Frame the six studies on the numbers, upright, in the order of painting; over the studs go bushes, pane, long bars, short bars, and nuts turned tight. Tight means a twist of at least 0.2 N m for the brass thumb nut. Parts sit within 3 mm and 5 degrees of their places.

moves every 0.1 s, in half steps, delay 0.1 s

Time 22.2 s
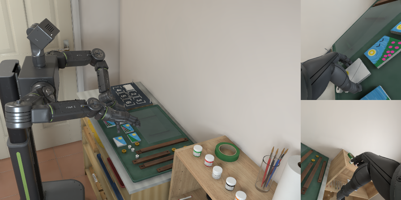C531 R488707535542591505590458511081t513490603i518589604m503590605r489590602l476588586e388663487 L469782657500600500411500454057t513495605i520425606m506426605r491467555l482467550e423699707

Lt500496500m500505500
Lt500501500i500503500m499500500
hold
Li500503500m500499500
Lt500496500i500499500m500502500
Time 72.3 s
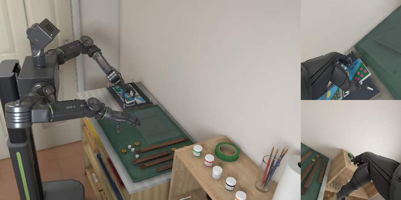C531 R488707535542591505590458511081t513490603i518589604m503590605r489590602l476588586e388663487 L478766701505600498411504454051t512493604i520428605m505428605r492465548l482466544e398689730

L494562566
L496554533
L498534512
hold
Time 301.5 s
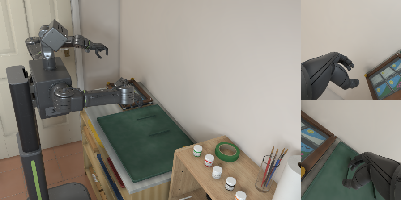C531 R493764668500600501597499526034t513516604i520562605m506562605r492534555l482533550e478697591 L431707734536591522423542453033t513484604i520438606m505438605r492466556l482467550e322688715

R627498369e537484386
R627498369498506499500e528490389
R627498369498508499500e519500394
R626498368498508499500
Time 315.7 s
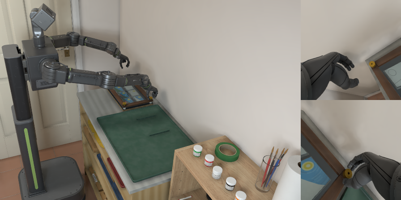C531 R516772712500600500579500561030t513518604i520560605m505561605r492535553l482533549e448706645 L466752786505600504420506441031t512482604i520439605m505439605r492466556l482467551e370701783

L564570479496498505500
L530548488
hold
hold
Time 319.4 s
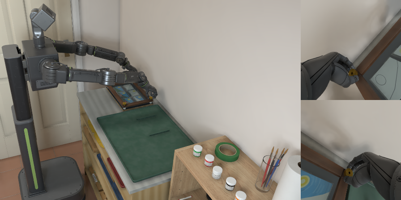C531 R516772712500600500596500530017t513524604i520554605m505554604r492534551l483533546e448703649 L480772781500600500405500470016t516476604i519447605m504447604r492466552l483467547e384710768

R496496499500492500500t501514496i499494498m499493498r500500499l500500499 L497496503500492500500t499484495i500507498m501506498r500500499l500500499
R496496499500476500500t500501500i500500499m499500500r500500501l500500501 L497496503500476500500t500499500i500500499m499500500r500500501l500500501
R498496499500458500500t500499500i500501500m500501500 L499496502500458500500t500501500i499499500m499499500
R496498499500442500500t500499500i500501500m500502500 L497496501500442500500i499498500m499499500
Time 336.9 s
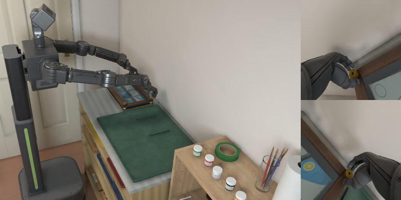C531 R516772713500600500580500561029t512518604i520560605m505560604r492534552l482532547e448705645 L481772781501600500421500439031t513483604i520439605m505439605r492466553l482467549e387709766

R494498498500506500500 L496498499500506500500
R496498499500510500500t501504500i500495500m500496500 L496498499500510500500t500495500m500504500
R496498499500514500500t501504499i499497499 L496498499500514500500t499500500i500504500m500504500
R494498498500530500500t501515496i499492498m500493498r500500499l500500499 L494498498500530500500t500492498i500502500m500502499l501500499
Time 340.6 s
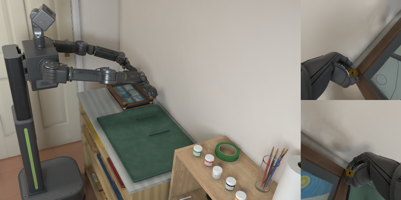C531 R516772713500600501595500530017t512524604i520553605m505555604r492534551l482533546e448702649 L480772781500600500405500470018t514477604i519446605m505447604r492466552l483467547e385709769

R497496497500498500500t503516496i499492498m500493498 L496496499500496500500t500482494i499510497m500508497
R497496497500484500500t501506498i500497499m500498499r500500501 L496496499500484500500t500494498i500503499m501502499r500500501l500500501
R497496497500468500500t499500500i500501500m500501500l500500501 L498496499500468500500t500501500i500499500m501499500
R496496499500450500500t499499500i500501500m500502500 L497498497500450500500t500501500i500498500m500498500
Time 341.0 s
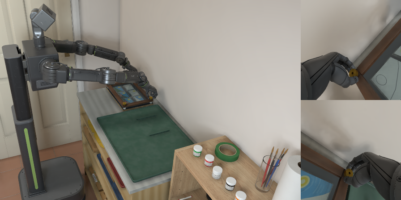C531 R516772712500600500595500531018t512523604i521553605m504555605r492533550l482533545e448702649 L480772781500600500405500468018t514477604i520446605m505447605r492466551l482467546e385709768

R496496499500440500500t499499500i500502500m500502500 L497498497500440500500t501501500i499498500m500498500
R497498497500452500500t499498500i500502500m500503500 L497496497501452498500t501501500i500497500m500497500
R497498497500470500500t499497500i500503500m500503500 L498496499501470498500t501503500i500496500m500496500
Rm500501500 Lt501503500i500497500m500497500
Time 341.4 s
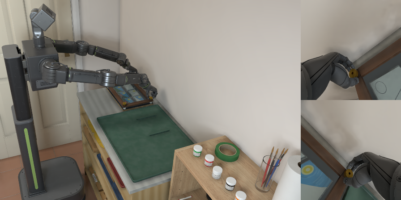C531 R516772712500600500582500558024t512520604i521556605m504558605r492533551l482533546e448705646 L480772781500600500419500442024t514480604i520443605m506444605r492466552l482467547e387709766

Ri500502500 L496498499t500502500
Rt501499500i500503500m500501500r500500502l500500501 Li500499500m500499500r500500501l500500501
Rm501502501r500501503 Lt499500500m500498500r500500502
Rl500500501 Ll500500501
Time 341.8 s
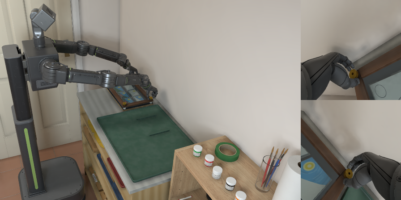C531 R516772713500600500579500561028t512518604i521559605m504559605r492533552l482533547e448705646 L481771781501600500421500439029t514483604i520440605m506441605r492466552l482467547e387709766

R495498496500502500500t501506500i499495500m501496500r500500503l501500503 L496498499500502500500t499495500i500504500m500504500r500500503l500500502
R496498499501506498500t500505500m500495500 L496500499500506500500m500504500
R496498499501510498500t500505500i500495500m500495500 L496500499500510500500i500504500m500504500
R496498499501514498500t500504499i500499499m500499499 L494498498500514500500i501500500m499500500
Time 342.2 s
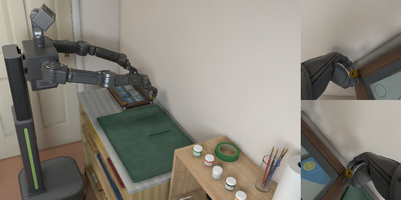C531 R516772712500600500580500559022t513521605i520556605m505556605r492534555l482533550e449705645 L481772781501600500420500440024t513480604i520443605m506443605r492466555l482467549e387709766

R494498498500530500500t502517495i499494498m500495497r500500498l500500499e498488516 L496498499500530500500t500487497i500504499m499504499r500500498l500500499
R494498498500554500500t503529488i498488495m499489494l500500498 L496498499500554500500t502475491i499510497m499510496l500500498
R496496499500560500500t504532485i498485495m499486494r500500497 L496498500500560500500t503468486i498515495m500514494r500500497l501500498
R498496499500546500500t504532485i498483494m499485494l501500498 L496498500501546498500m500513494l501499498
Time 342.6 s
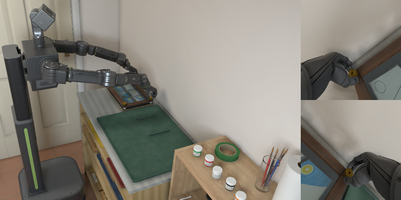C531 R516772712500600500588500548018t512524604i520555605m505555604r492534554l482533549e449703647 L480772781500600500412500452019t514477604i520445605m505445604r492466554l482467549e386709767

Rr500500498l501500498 Lt502469485i498515494m500515493r500500498l501499498
Rt506531486r500500498 Lr500500498
R496496499t506528488i497486495m500488495r500500498l500500498 L497496501500502500500t501470487i497514495r500500498l500500498
Rt506523491i497490496m501491496r500500498l500500498 Lt500473489i497513496m499514495r500500498
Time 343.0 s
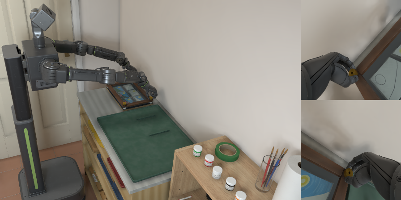C531 R516772712500600500595500530016t510525604i521553605m504553604r492533551l483533546e448702650 L480772781500600500405500470016t515475604i521447604m505446604r492466551l483466546e384710769

R496496499t506518494i498492498m501494498r500500498 Lt500476491i498511497m499511496r500500498l500500498
Rt504510497i499496499m501497499r500500498l500500498 Lt499479492i499509497m500509496r500500498
R496496499501498498500t502507498i499497499m500498499 L496498500500496500500t499485495i499506498m500506497
R496498500501484498500t500503500i500498500m500499500r500500501l500500501 L497498501500484500500t500495499i499502499m500502499r500500501
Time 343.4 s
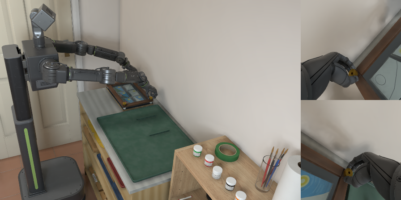C531 R516772712500600500595500530019t513524604i520555605m505554605r492533549l482533544e448702649 L480772781500600500405500470017t514476604i520447605m505446605r492466549l482466544e385710768

R497498501500468500500t499500500i500500499m499500500l500500501 L497498501500468500500t501500500i499500500m499500500l500500501
R496498500499448502500t499500500i500501500m500501500 L497498501500450500500t500501500i500499500m500499500
R496498499500440500500t499499500i500502500m500502500 L497498501500440500500t500501500i500498500m500498500
R496498499500452500500t499499499i500502500m500502499 L496498499500450500500t500501500i500498500m500497500
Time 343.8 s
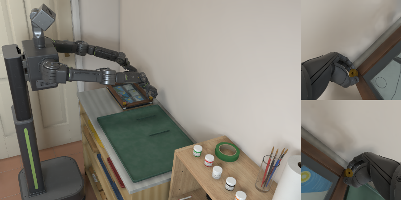C531 R516772713499600500589501546022t512522605i520556605m505556605r492533550l482533545e448703647 L480772781500600500411500454021t514479604i520445605m505445605r492466550l482466545e386709767

R497498497501472498500t500495500i500504500m500505500r500500501l500500501 Lt500505499i500495500m500495500r500500501l500500501
Rm500505500r500500502l500500502 Li500495500r500500503l500501502
Rt501497500m500503501l500500503 Lt499503500l500502503
Rr500500502 Lr499500503
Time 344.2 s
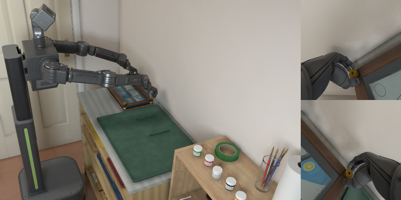C531 R516772712500600500580500560030t512518604i520560605m505560605r492533551l482533546e449705646 L480772781500600500421500439030t514483604i520440605m505440605r492466552l482467546e387709765

Rr500500502l500500502 Lt499499501l500501502
R496498499500502500500t500505500i500496500m500495500r500501503l500500503 L496498499500502500500t499495500i500504500m501504500r500500502l500499502
R496498499500506500500 L496498499500506500500e503494497
R494498498500510500500i500496500m500495500 L496498499500510500500t500495500
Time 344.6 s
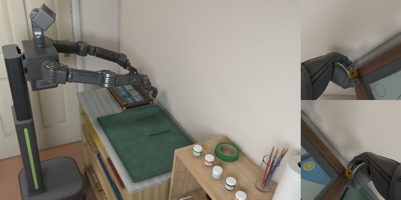C531 R516772712500600500580500560024t512520604i520558605m505557605r492534555l482533550e448705646 L480772781500600500420500440025t513480604i520442605m505442605r492467555l482467549e387709765

R494496498500514500500t500504500i500496500m500497500 L496498499501514498500t500496500i500504500m500504500
R494496498500530500500i500499500m500499499 L494498498500530500500t501500500i500499500m500499500
R494496498500552500500t502515496i499494498m500493497r500500498l501500498e496482533 L494498498500554500500t501492498i500502499m499503499r500500499
R494496498501560498500t503524491i498488496m500489495 L494498500500560500500t502480493i499508498m499508497r500500498l500500498
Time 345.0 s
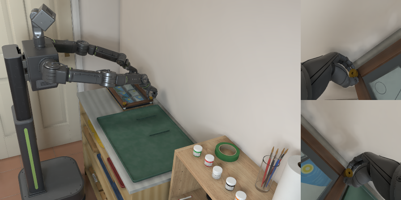C531 R516772712499600500588501548019t512523604i520556605m505555605r492534555l482533550e448703647 L480772781500600500412499452021t513478604i520444605m505444605r492466555l482467550e386708767

R496496499r500500497 L496496500501546498500t502472489i498513496m499513495r500500497l501500498
R496496499501524498500t504523490i498488496m500489495l500500498 Lt502471487i498513496m500514494
Rt505526488i498486495m499487494r499500498l500500498 Lt501471486i498514495r500500498l501499498
Rt506529487i498485495m499486494r499500498l500500498 Lt501469485i498516494m500516493r500500498l500500498
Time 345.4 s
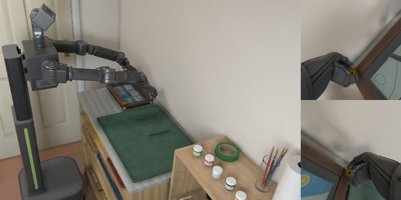C531 R516772712500600500595500530017t511525603i520555605m505554604r492534552l482533547e448701650 L480772781500600500405500470016t515475604i519446604m505446604r492466552l483467547e385709769

Rt506525490i498487496m499488495r500500498l500500498 Lr500500498l500500498
R496496499498498499500t504519493i498490497m500492497 L496496500500496500500t500476490i499512496m499512495l500500499
R496496499500484500500t501507498i499497499m500497499r500500501l501500500 L497496501500484500500t500491497i500504499m499504498r500500501l500499500
R497496501500468500500t499500500i500501500m500501500l500500501 L497496501500468500500t500500499i500499500m500499500l500500501
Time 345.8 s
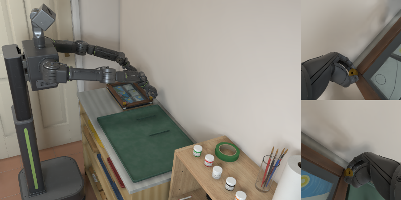C531 R516772712500600500595500532018t511524604i519555605m505554604r492534550l482533546e448701650 L480772781500600500405500469017t515476604i520446604m505446604r492467550l482466546e385709769

R496496499500450500500t499499500i500501500m500502500 L498498499500448500500t500501500i499498500m500498500
R496498499500440500500t499499500i500502500m500502500 L498498499500440500500t500501500i499497500m500498500
R496498499500452500500t500499500i500502500m500503500 L498498499501450498500t500501500i499497500m500498500
Rt500498500i500503500m500503500 Lt501502500i500497500m500497500
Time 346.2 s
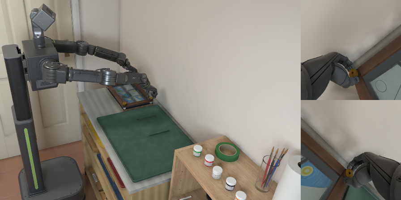C531 R516772712500600500583500556023t511522604i520558605m504557605r492534552l482533547e449703646 L480772781500600500417500444023t515479604i519443605m505443605r492467552l482466547e387709766

Rt500498499i500502500 L496496499i500498500m500498500
R496496499501496498500i501500500 Li501500500
Ri500499500 Li500501500
Rt500499500i501500500r500500501l500500501
